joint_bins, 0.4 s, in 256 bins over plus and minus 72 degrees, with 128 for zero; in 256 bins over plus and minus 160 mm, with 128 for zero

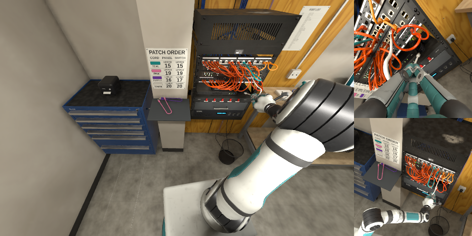R joints 55 13 120 111 49 59, 552 -399 1173, 96 -15 -24, -20 27 -94, 1, tips 0 -8 151, 8 -2 151, 5 7 149, -5 7 151, -9 -3 151. Torso joints 675. Base. Camera 21 173 1622, 68 -10 -73, -15 -99 0

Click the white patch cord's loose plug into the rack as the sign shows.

129 134 131 146 140 54 101 128 128 128 128 128 128 128 128 128 128 128 128 128 128 128 128 128 128 128
